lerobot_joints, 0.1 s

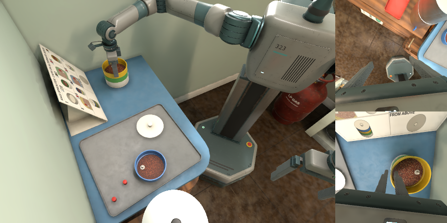R joints 103 117 -108 98 83 -84 34, 222 -771 126, 0 0 -100, -78 -62 0, 22. L joints 101 29 -89 106 -79 94 -103, 560 98 319, 0 0 -100, 0 -100 0, 128. Torso joints 757. Base. Camera 869 -239 902, -55 -18 -81, -38 92 6
{"right_j1.pos": 103.1, "right_j2.pos": 116.9, "right_j3.pos": -108.4, "right_j4.pos": 97.8, "right_j5.pos": 83.2, "right_j6.pos": -84.1, "right_j7.pos": 33.9, "right_grip.pos": 17, "left_j1.pos": 101.5, "left_j2.pos": 29.3, "left_j3.pos": -88.8, "left_j4.pos": 106.0, "left_j5.pos": -78.5, "left_j6.pos": 93.7, "left_j7.pos": -102.8, "left_grip.pos": 100, "t1.pos": 756.7, "forward.pos": 0.0, "left.pos": 0.0, "turn_left.pos": 0.0}

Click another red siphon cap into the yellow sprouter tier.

{"right_j1.pos": 103.7, "right_j2.pos": 115.4, "right_j3.pos": -104.8, "right_j4.pos": 99.9, "right_j5.pos": 83.8, "right_j6.pos": -88.7, "right_j7.pos": 37.2, "right_grip.pos": 24, "left_j1.pos": 101.3, "left_j2.pos": 29.3, "left_j3.pos": -88.9, "left_j4.pos": 106.0, "left_j5.pos": -78.7, "left_j6.pos": 93.6, "left_j7.pos": -102.8, "left_grip.pos": 100, "t1.pos": 758.2, "forward.pos": 0.0, "left.pos": -0.1, "turn_left.pos": 0.0}
